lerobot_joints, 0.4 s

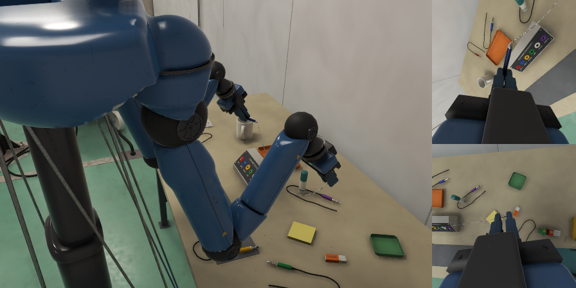R joints -5 10 134 -3 -110 3, 523 -190 283, 56 0 -83, -1 -100 0, 12. L joints 6 10 133 3 -109 -82, 523 248 281, 56 1 -83, -81 -20 -55, 8. Torso joints 771. Base. Camera -114 -742 850, 40 76 -50, 88 -47 0
{"right_j1.pos": -5.1, "right_j2.pos": 10.0, "right_j3.pos": 133.7, "right_j4.pos": -3.2, "right_j5.pos": -109.6, "right_j6.pos": 3.4, "right_grip.pos": 13, "left_j1.pos": 5.9, "left_j2.pos": 9.9, "left_j3.pos": 133.3, "left_j4.pos": 3.0, "left_j5.pos": -109.1, "left_j6.pos": -82.1, "left_grip.pos": 8, "t1.pos": 771.0, "forward.pos": 0.0, "left.pos": 0.0, "turn_left.pos": 0.0}

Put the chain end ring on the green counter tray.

{"right_j1.pos": -5.6, "right_j2.pos": 10.1, "right_j3.pos": 133.7, "right_j4.pos": -3.7, "right_j5.pos": -109.7, "right_j6.pos": 3.6, "right_grip.pos": 9, "left_j1.pos": 6.4, "left_j2.pos": 9.9, "left_j3.pos": 133.2, "left_j4.pos": 3.4, "left_j5.pos": -109.0, "left_j6.pos": -82.3, "left_grip.pos": 0, "t1.pos": 771.0, "forward.pos": 3.2, "left.pos": -25.6, "turn_left.pos": 0.0}
